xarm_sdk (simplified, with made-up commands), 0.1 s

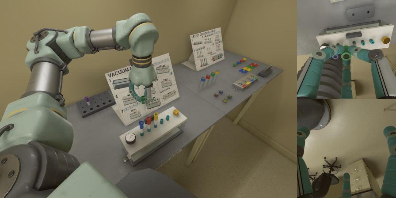R 334 -430 441, 0 0 -100, 14 -99 0, 142, tips 0 -84 145, 73 42 146, -72 42 146. L 393 284 263, 0 0 -100, 100 3 0, 9, tips 0 12 146, 11 -6 146, -12 -6 146. Base. Head 35 42. Camera 93 48 612, 60 43 -68, 58 -82 0
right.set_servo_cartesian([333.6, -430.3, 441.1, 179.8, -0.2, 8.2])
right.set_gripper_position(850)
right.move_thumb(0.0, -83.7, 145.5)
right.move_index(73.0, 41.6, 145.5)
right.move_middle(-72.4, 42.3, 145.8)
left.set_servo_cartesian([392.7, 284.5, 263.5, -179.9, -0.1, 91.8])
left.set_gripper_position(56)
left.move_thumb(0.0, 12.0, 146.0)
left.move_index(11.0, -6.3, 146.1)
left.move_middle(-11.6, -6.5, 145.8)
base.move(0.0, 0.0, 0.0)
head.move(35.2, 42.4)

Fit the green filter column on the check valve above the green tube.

right.set_servo_cartesian([333.4, -430.6, 441.0, 179.9, -0.2, 8.2])
right.move_thumb(0.0, -83.8, 145.4)
right.move_index(73.1, 41.6, 145.4)
right.move_middle(-72.4, 41.5, 145.8)
left.set_servo_cartesian([422.0, 233.1, 266.8, -180.1, 0.2, 91.7])
left.set_gripper_position(0)
left.move_thumb(0.0, 2.1, 140.9)
left.move_index(-1.0, 0.8, 139.0)
left.move_middle(0.3, 0.4, 138.9)
base.move(0.2, 0.0, 0.0)
head.move(35.3, 42.4)
